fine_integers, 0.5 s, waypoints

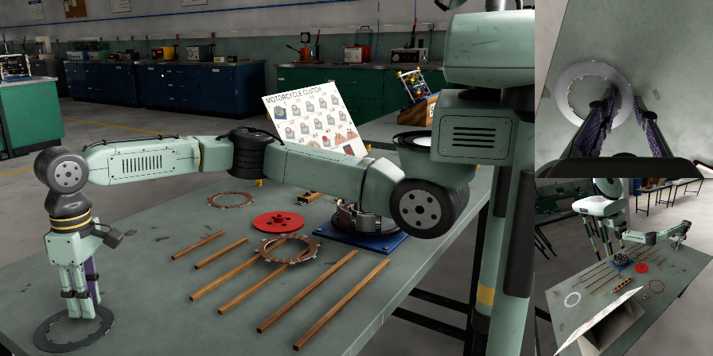R 774 261 20, 0 0 -100, 24 -97 0, 30. Base. Camera 192 776 468, 38 -87 -31, -92 -38 -4
77419,26125,1960,31183,3797,-63,3017,0,0,0

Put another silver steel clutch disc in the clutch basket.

75683,32861,1757,31227,3818,-64,3007,-11,-11,1
